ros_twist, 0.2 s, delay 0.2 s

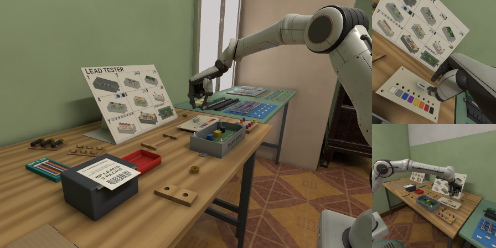R 715 -365 91, 6 1 -100, 100 5 6, 9, tips 22 45 176, 22 88 178, 9 62 106, -14 57 94, -30 56 85. Base. Camera 255 513 317, 49 -82 -31, -85 -52 2

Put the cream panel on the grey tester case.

twist: {linear: {x: -0.003, y: 0.046, z: -0.066}, angular: {x: 0.00, y: 0.01, z: -0.04}}
gripper: {position: 0.009}
thumb: {thumb_x: 0.000, thumb_y: 0.000, thumb_z: 0.000}
index: {index_x: 0.000, index_y: 0.000, index_z: 0.000}
middle: {middle_x: 0.000, middle_y: 0.000, middle_z: 0.000}
ring: {ring_x: 0.000, ring_y: 0.000, ring_z: 0.000}
little: {little_x: 0.000, little_y: 0.000, little_z: 0.000}
cmd_vel: {linear: {x: 0.000, y: 0.000}, angular: {z: 0.00}}
